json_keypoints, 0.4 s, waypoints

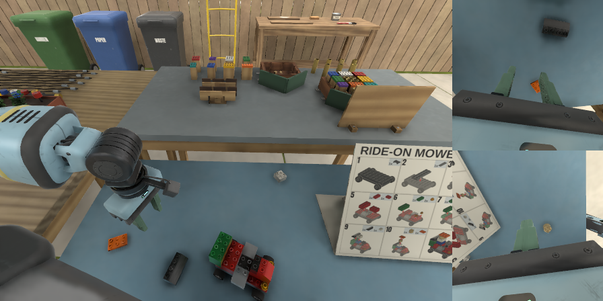R 359 -280 922, 0 -1 -100, -98 -20 0, 0. L 360 283 861, 0 -1 -100, -100 7 -1, 45. Base. Head 20 43. Camera 197 29 1301, 69 25 -68, 34 -94 0
{"right": {"points": [359.1, -279.4, 1041.7, 368.7, -278.0, 921.6, 349.1, -282.0, 921.7]}, "left": {"points": [359.1, 283.3, 981.4, 327.3, 285.0, 861.2, 391.9, 280.3, 861.6]}, "base": [0.0, 0.0, 0.000], "head": [0.346, 0.751]}

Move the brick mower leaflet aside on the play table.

{"right": {"points": [359.5, -280.2, 1041.3, 369.5, -278.5, 921.3, 349.1, -282.7, 921.4]}, "left": {"points": [359.4, 282.6, 981.5, 327.6, 284.4, 861.4, 392.2, 279.7, 861.7]}, "base": [6.5, -42.9, 0.071]}
